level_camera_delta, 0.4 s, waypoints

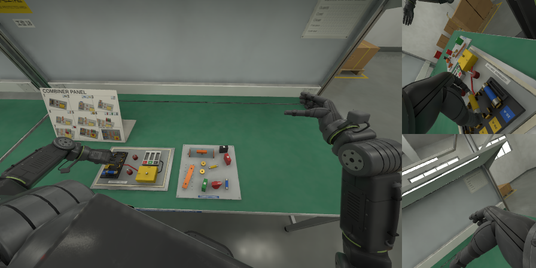R 280 266 336, -65 26 71, 72 -9 69, 81, tips 13 -10 103, 18 89 104, 3 90 105, -11 90 102, -24 88 86. L -439 633 336, 1 97 24, -100 0 3, 32, tips 13 -8 105, 13 -66 105, 5 -38 53, -9 -35 47, -18 -35 43. Base. Camera 1548, 0 77 64, 100 0 0

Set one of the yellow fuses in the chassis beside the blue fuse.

R500500500500500500500 L499509501501501511485t500487499i501512498m500500501r500500500l500500500 B500500500
